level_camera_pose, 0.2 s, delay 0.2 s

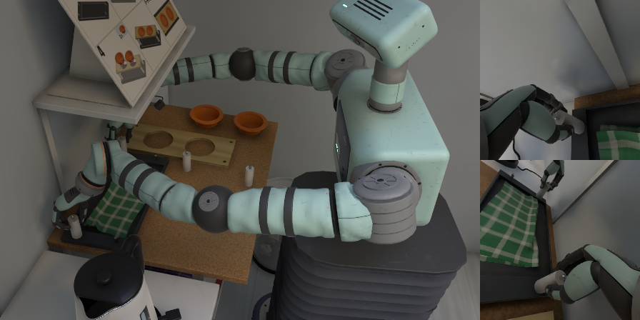R -288 807 1012, 0 100 1, -74 1 -67, 18, tips 13 24 104, 18 55 105, 4 54 105. L -337 807 700, 1 100 2, 89 -2 45, 18, tips 13 -24 104, 18 -55 105, 3 -55 104. Base. Camera 1692, 5 64 76, 100 -7 0
R428702503500600501426501433018t500500500i500500500m500500500 L416702425501600502589498545018t500500500i500500500m500500500 B500500500

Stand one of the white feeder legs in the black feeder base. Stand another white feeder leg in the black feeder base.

R428702503500600501426501433019t500499500i500501500m500501500 L416702425501600502589498545020t500501500i500499500m500499500
